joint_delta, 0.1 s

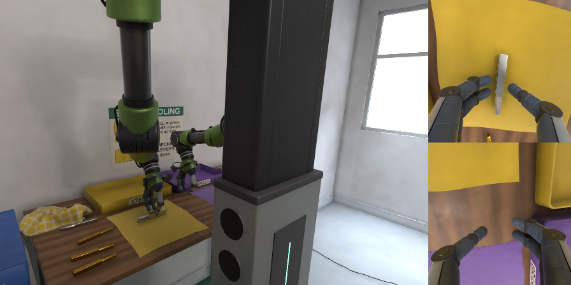R joints -4 11 68 3 -114 4, 464 -190 888, 8 1 -100, 100 0 8, 39, tips 0 -29 145, 12 28 147, -12 28 147. L joints -28 12 64 19 -111 30, 398 12 879, 0 0 -100, -100 0 0, 25, tips 0 22 145, 12 -21 146, -12 -21 146. Torso joints 839. Base. Camera -428 457 1344, 73 -66 -21, -66 -75 4

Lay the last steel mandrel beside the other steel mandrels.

R500500500500500500499t500500501i500500500m500500500 L499494527503481508500t500501500i500501500m500501500 B500500500
